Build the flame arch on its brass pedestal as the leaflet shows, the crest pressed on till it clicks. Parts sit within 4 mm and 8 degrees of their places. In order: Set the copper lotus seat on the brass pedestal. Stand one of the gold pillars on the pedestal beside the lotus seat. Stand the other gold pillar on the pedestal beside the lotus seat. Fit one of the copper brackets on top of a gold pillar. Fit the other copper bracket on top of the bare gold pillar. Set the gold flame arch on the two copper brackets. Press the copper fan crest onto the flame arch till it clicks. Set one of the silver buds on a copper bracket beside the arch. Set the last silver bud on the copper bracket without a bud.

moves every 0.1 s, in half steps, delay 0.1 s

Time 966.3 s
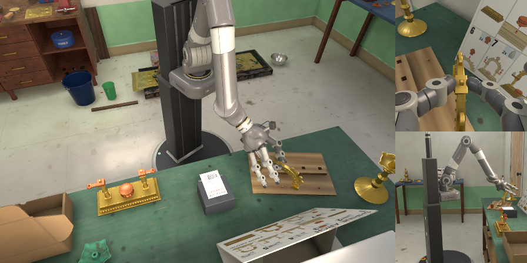C546 R570690395566557451443497418012t500481675i530595676m500516677r470595676e514570484

R390478497498552501500
R392476495500552500500
R394476494500552500500
R394476494498552501500
R396478495500550503500
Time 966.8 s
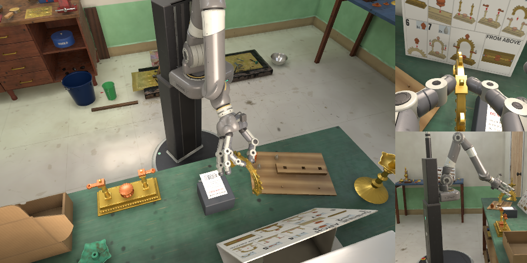C546 R539684394535557426410497456012t500481675i530595676m500516677r470595676e509562500

R401478494501548502500
R407480492500548500500
R410480492498546501500
R411480491500544503500
R411478491500544503500
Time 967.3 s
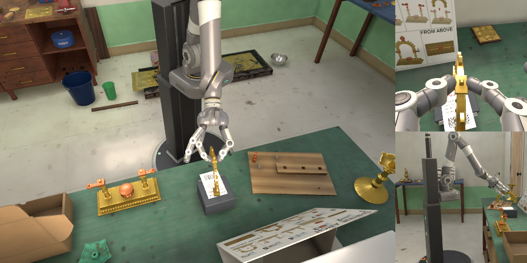C546 R511679393498558418400497500012t500481675i530595676m500516677r470595676e507560509

R411480491498546501500
R407478489498546501500
R403478487500548503500
R399476488500550503500
R396476487500552503500
